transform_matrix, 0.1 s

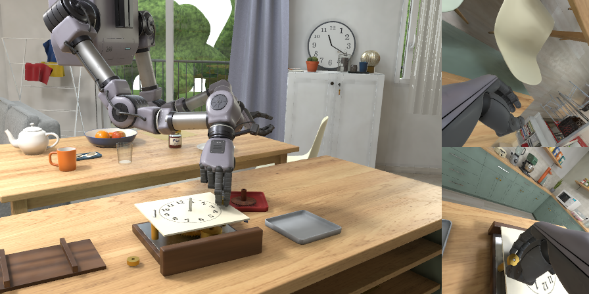R 606 -436 946, 0 0 -100, 22 -98 0, 21, tips 15 27 125, 22 64 126, 5 63 126, -12 43 55, -28 40 51. L 557 308 998, 84 55 4, -3 -2 100, 17, tips 15 -31 124, 22 -62 125, 5 -63 125, -12 -63 121, -32 -64 109. Base. Camera 891 -1374 1301, -29 93 -23, 95 31 2
right matrix: 0.975 0.222 -0.002 0.606 0.222 -0.975 0.002 -0.436 -0.001 -0.002 -1.000 0.946; gripper: 0.021; thumb: 0.015 0.027 0.125; index: 0.022 0.064 0.126; middle: 0.005 0.063 0.126; ring: -0.012 0.043 0.055; little: -0.028 0.040 0.051
left matrix: -0.547 -0.031 0.836 0.557 0.837 -0.019 0.547 0.308 -0.001 0.999 0.036 0.998; gripper: 0.017; thumb: 0.015 -0.031 0.124; index: 0.022 -0.062 0.125; middle: 0.005 -0.063 0.125; ring: -0.012 -0.063 0.121; little: -0.032 -0.064 0.109
base: 0.000 0.000 0.000

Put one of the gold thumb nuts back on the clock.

right matrix: 0.768 0.640 -0.002 0.606 0.640 -0.768 0.001 -0.436 -0.001 -0.002 -1.000 0.946; gripper: 0.024; thumb: 0.015 0.025 0.125; index: 0.022 0.066 0.126; middle: 0.005 0.066 0.126; little: -0.027 0.039 0.051
left matrix: -0.548 -0.032 0.836 0.558 0.837 -0.019 0.547 0.308 -0.001 0.999 0.037 0.998; gripper: 0.016; index: 0.021 -0.062 0.125; middle: 0.005 -0.064 0.125; little: -0.032 -0.063 0.109
